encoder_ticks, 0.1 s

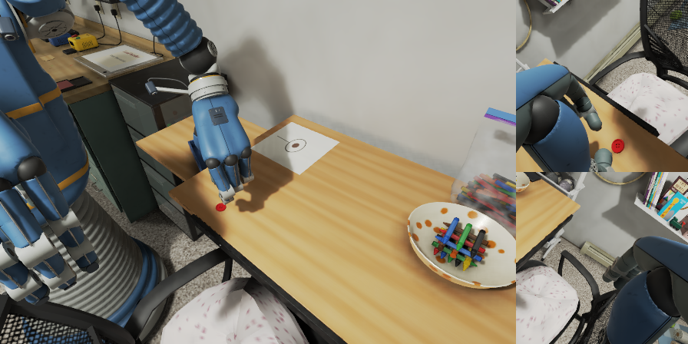R joints 140 3 52 112 89 51 -75, 597 60 1058, 0 0 -100, 100 0 0, 154, tips 26 -17 196, 37 167 199, 7 168 200, -22 168 194. L joints 130 -11 -33 124 -63 55 40, 579 374 892, 1 -1 -100, -92 39 -2, 19, tips 30 -44 176, 31 -107 178, 11 -70 119, -19 -65 107. Torso joints 255. Camera 1002 85 1371, -54 53 -65, 72 69 -4
3641,2080,2635,3319,3058,2623,1193,154,26,-17,196,37,167,199,7,168,200,-22,168,194,3524,1924,1674,3464,1330,2677,2509,19,30,-44,176,31,-107,178,11,-70,119,-19,-65,107,255

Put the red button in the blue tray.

3641,2080,2636,3319,3058,2623,1193,154,26,-17,196,37,167,199,7,168,200,-22,168,194,3519,1926,1676,3468,1349,2686,2491,19,30,-43,176,31,-107,178,11,-70,119,-19,-64,107,255
